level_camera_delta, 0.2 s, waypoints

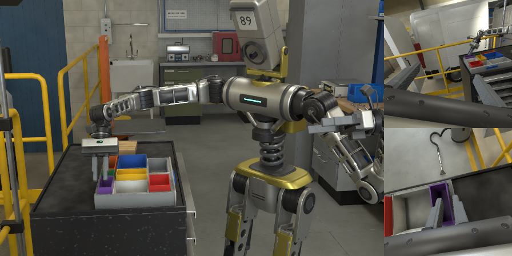R -283 504 1256, 6 82 -57, -100 1 -10, 20. L 332 300 1103, -100 7 -5, -2 41 91, 110. Base. Camera 586, 0 27 96, 100 0 0

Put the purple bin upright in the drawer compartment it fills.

R509468511500500500540 L500500500 B500500500
